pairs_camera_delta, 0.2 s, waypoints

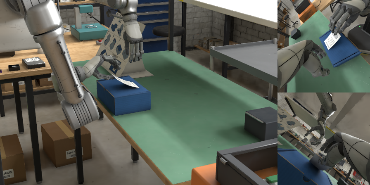R -106 -86 1817, 76 33 56, 38 -92 3, 28, tips 15 29 134, 25 72 135, 7 72 135, -11 73 131. L -40 -164 1939, -9 83 55, -41 -54 74, 49, tips 13 -18 134, 25 -83 136, 7 -83 135, -12 -85 132. Base. Camera 1477, -2 -94 -35

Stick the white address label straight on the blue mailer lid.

R: position x=+1 y=-1 z=+2 rotation rx=-0.2 ry=+0.1 rz=+0.0 grip=+1 thumb thumb_x=+0 thumb_y=+0 thumb_z=+0 index index_x=+0 index_y=+0 index_z=+0 middle middle_x=+0 middle_y=+0 middle_z=+0 ring ring_x=+0 ring_y=+0 ring_z=+0 | L: position x=+0 y=+0 z=+0 thumb thumb_x=+0 thumb_y=+0 thumb_z=+0 index index_x=+0 index_y=+0 index_z=+0 middle middle_x=+0 middle_y=-1 middle_z=+0 ring ring_x=+0 ring_y=+0 ring_z=+0 | base forward=+0 left=+0 turn_left=+0.0
